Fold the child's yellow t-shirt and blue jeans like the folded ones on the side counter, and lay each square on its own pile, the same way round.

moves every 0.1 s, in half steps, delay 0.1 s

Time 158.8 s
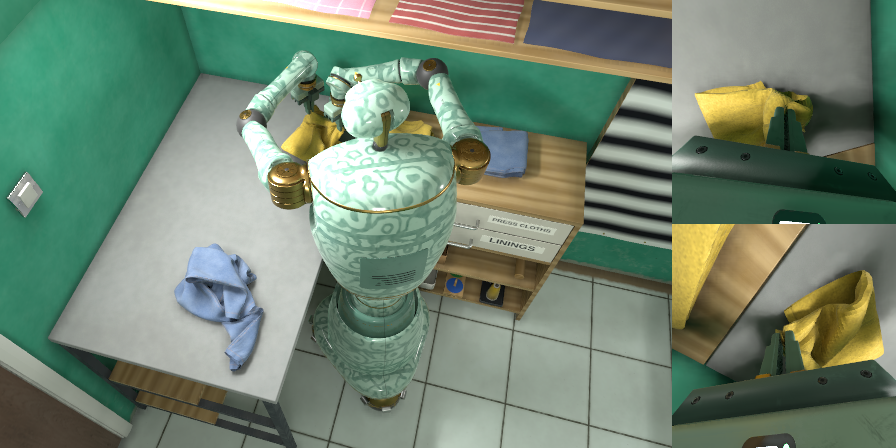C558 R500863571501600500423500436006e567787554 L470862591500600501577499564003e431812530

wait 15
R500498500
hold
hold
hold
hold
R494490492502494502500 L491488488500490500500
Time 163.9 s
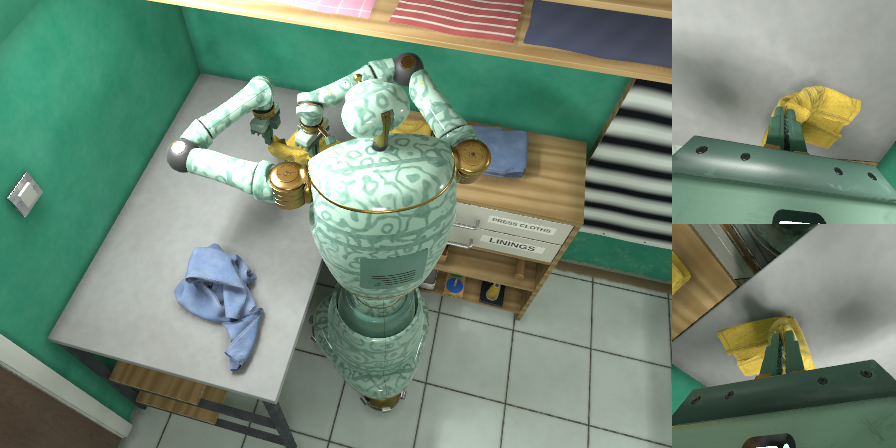C558 R477842522499600500441500419006e545773541 L440841537500600500538500593003e390795485

Re496506500
hold
hold
L500500498
hold
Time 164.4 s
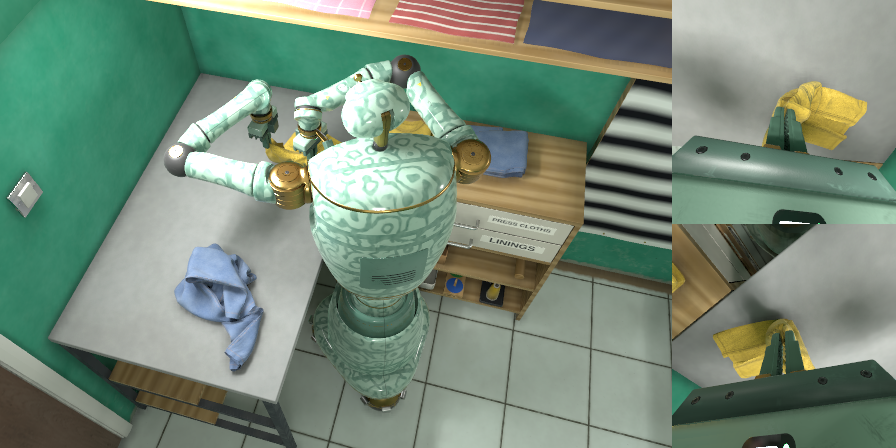C558 R476842520499600500441500419006e544773541 L439841535500600500538500593003e389795484

hold
hold
R504486508502504498500 L506486510504500500500
R507472518504510496500 L511472521506502498500
R511466525506512498500 L513466525506502498500
R511468525506512498500 L513468525504502498500
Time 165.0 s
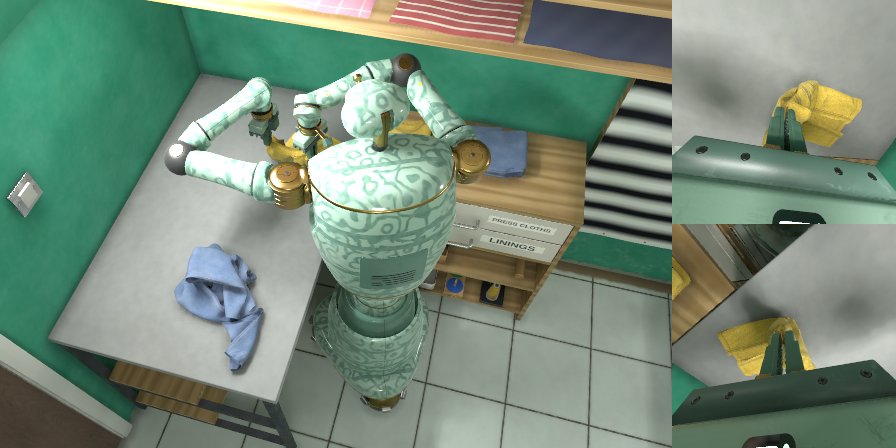C558 R477838523501600502438502422006e546770541 L440838538501600503538497592003e390794487

R509468524504510496500 L513468525504502496500
R507468524504510496500 L513468527506502496500
R509468522506512498500 L513468525506502498500
R509468522506512498500 L513468525506502498500
R511466527506506496500 L513466527506502498500
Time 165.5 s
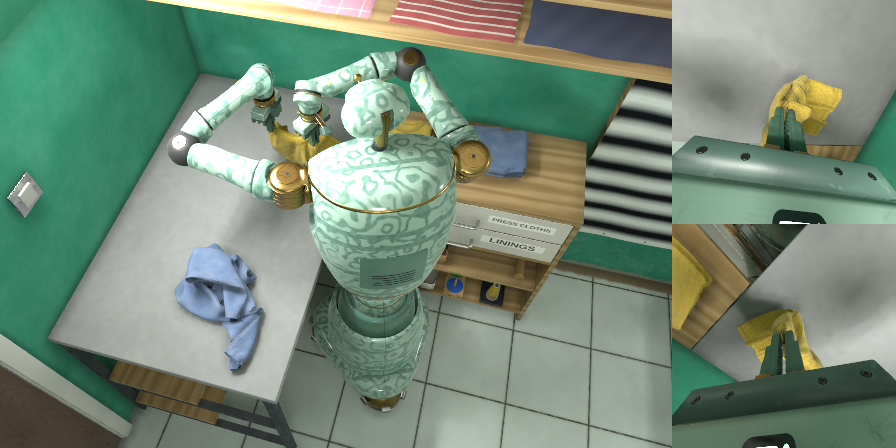C558 R479830530503600507430507429006e548764540 L444829545503600507540492591003e393791492

R511466529506502496500 L513466527506500498500
R513466527506500498500 L513466527506500498500
R513466527506500498500 L513464529506500498500
R513466529504500496500 L513464529506500496500
R513464529504500496500 L513464529506500496500
